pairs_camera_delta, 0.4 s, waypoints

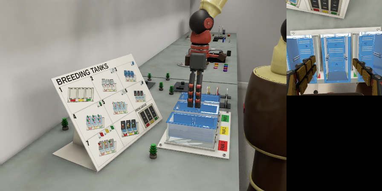R 198 13 993, 0 94 34, 31 -32 89, 101. Base. Camera 479, -1 -94 -34

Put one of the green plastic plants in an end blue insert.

position x=-57 y=+5 z=-67 rotation rx=+0.0 ry=+0.0 rz=-0.1 | base forward=+0 left=+0 turn_left=+0.0
